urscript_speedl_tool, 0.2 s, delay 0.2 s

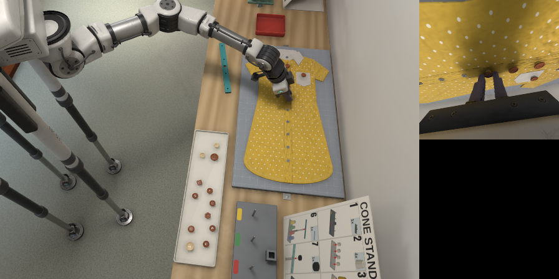R 299 942 710, 50 86 -3, 5 1 100, 18. Base. Camera 984, 0 88 48, 100 0 0

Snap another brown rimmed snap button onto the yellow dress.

speedl(in_tool([0.004, 0.004, 0.010, 0.00, 0.00, 0.00]), a=5)
rq_move(255)
set_base([0.000, 0.000, 0.00])
